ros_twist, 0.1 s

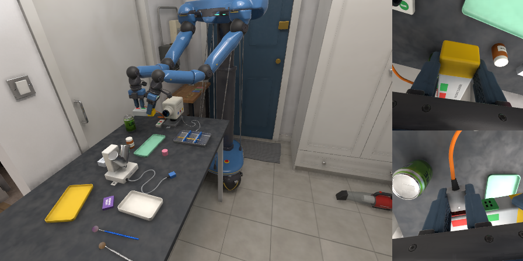R 693 -135 979, 0 -1 -100, -47 88 -1, 24. L 691 -37 984, 17 -33 -93, 88 48 -1, 48. Base. Camera 1387 906 1471, -66 -56 -49, -62 78 -6

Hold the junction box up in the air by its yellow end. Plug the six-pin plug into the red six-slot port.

right_twist: {linear: {x: 0.047, y: 0.017, z: 0.000}, angular: {x: 0.01, y: -0.09, z: 0.00}}
right_gripper: {position: 0.000}
left_twist: {linear: {x: -0.053, y: -0.017, z: 0.000}, angular: {x: -0.01, y: 0.08, z: -0.87}}
left_gripper: {position: 0.038}
cmd_vel: {linear: {x: 0.000, y: 0.000}, angular: {z: 0.00}}
